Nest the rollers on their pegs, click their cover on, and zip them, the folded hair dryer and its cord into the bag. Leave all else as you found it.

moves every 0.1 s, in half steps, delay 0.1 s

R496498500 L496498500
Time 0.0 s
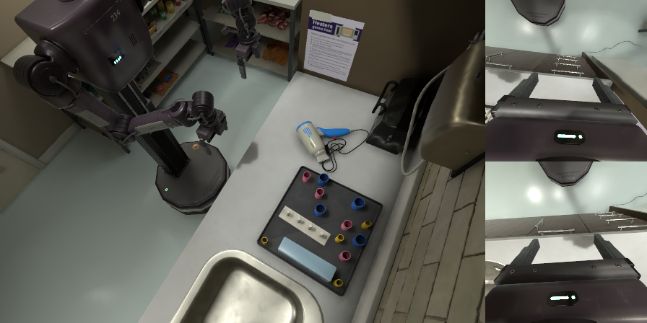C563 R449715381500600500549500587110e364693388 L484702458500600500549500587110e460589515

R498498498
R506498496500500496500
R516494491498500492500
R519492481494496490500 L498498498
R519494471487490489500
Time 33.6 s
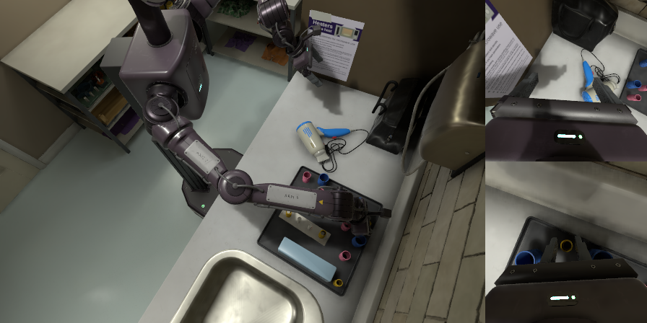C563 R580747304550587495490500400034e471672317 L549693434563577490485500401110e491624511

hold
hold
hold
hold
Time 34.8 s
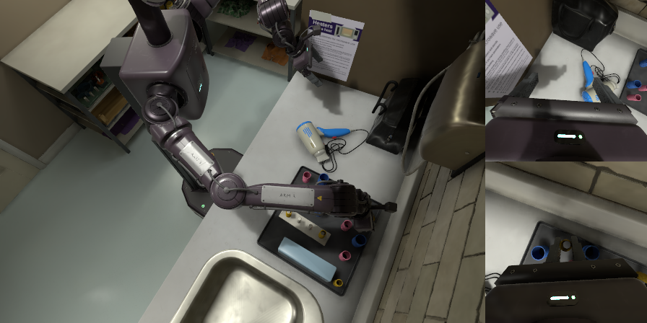C563 R576728304550586495490500400020e463665308 L549693434563577490485500401110e491624511

R397496499
R395502499
R396504501
R396504503
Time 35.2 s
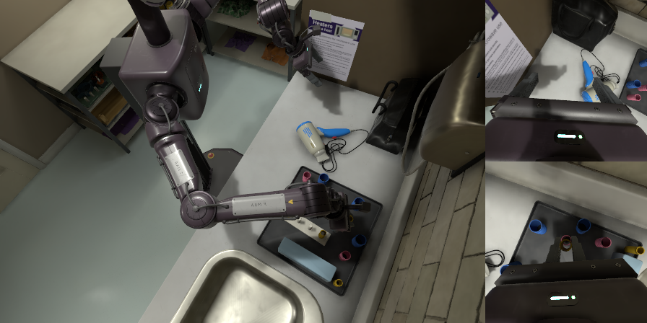C563 R557727303550586495490500400020e447665299 L548692433563577490485500401110e491624511

R401502504
R409504503
R435510501
R465516501
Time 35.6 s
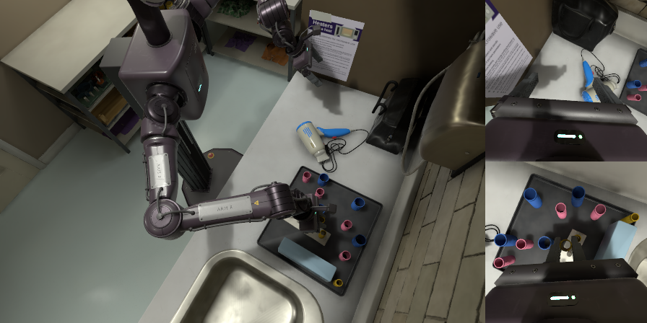C563 R535728303550586495490500400020e428659293 L549693434563577490485500401110e491624511

R486520502
R496522501
R498512501
hold
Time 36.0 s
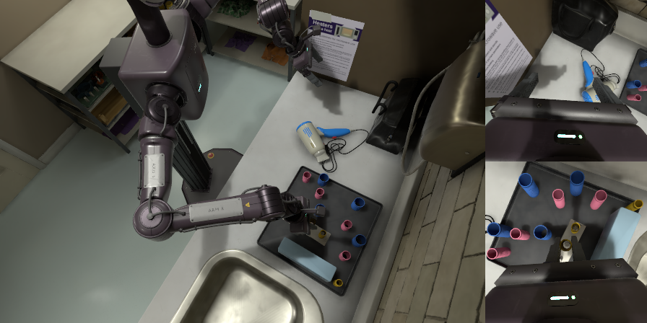C563 R531732303550587496490500400020e424658292 L549693434563577490485500401110e491624511

hold
R497498503
hold
hold
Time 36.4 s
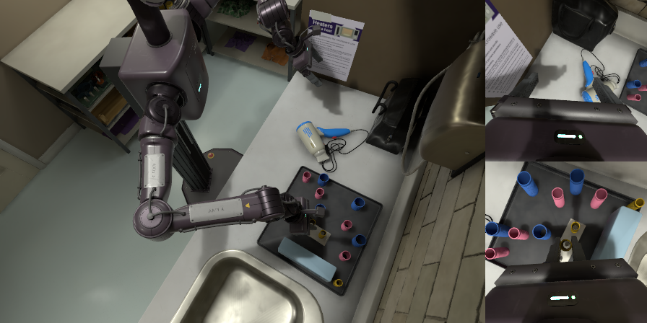C563 R531733303550587496490500400020e424658292 L548692434563577490485500401110e491624511

hold
hold
R498496501
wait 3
R499500503
R499506503
